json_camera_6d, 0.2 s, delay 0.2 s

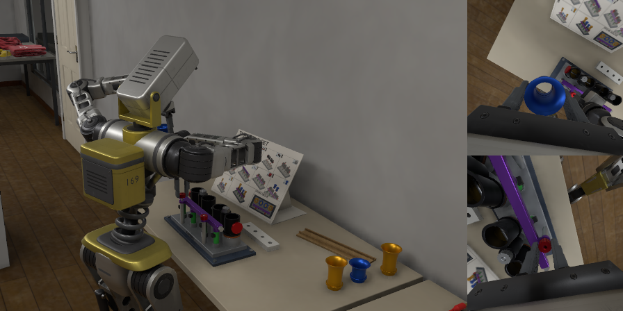R -191 141 1971, -2 95 32, -91 12 -39, 24. L -267 -99 2046, 9 89 45, 76 23 -61, 65. Base. Camera 931, 2 -95 -33
{"right": {"position": [-0.191, 0.141, 1.971], "rotation": [0.410, 0.297, -0.863, -0.912, 0.117, -0.393], "gripper": 0.024}, "left": {"position": [-0.267, -0.099, 2.046], "rotation": [0.644, -0.398, 0.653, 0.759, 0.227, -0.610], "gripper": 0.065}, "base": [0.000, 0.000, 0.000]}

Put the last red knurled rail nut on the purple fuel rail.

{"right": {"position": [-0.192, 0.150, 1.975], "rotation": [0.410, 0.298, -0.862, -0.912, 0.117, -0.393], "gripper": 0.014}, "left": {"position": [-0.267, -0.099, 2.046], "rotation": [0.644, -0.398, 0.653, 0.759, 0.227, -0.611], "gripper": 0.056}, "base": [0.000, 0.000, 0.000]}
